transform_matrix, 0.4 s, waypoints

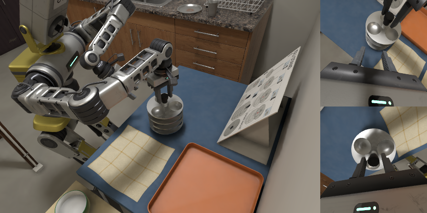R 495 -101 1011, 0 0 -100, -73 -68 0, 44. L 366 -73 1012, 66 3 -75, 3 -100 -1, 48. Base. Camera 578 -714 1569, -12 70 -70, 99 10 -7
right matrix: 0.683 -0.730 0.003 0.495 -0.730 -0.683 -0.001 -0.101 0.003 -0.001 -1.000 1.011; gripper: 0.044
left matrix: 0.748 0.029 0.663 0.366 0.015 -1.000 0.027 -0.073 0.663 -0.010 -0.749 1.012; gripper: 0.048
base: 0.000 0.000 0.000

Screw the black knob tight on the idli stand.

right matrix: 0.998 -0.061 0.002 0.495 -0.061 -0.998 0.000 -0.100 0.002 0.000 -1.000 1.012; gripper: 0.039
left matrix: 0.748 0.029 0.663 0.366 0.015 -1.000 0.027 -0.074 0.663 -0.010 -0.749 1.011
